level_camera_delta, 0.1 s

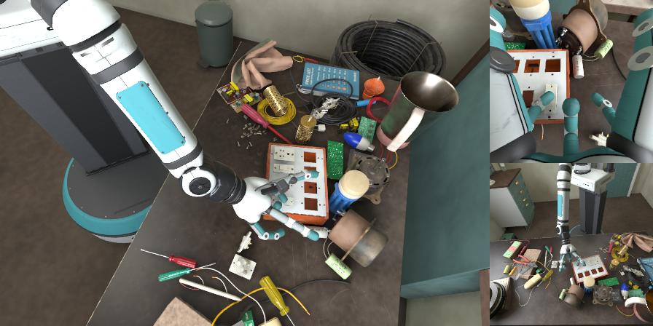R 111 645 223, 76 65 -8, -59 62 -51, 106, tips 0 -118 127, 111 -37 129, 26 35 148, 12 -17 93, -36 -15 146. Camera 723, 2 87 49, 100 -2 0

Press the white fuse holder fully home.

R500499501501500501499t500500500i500500500m499499499r500500500l494503500
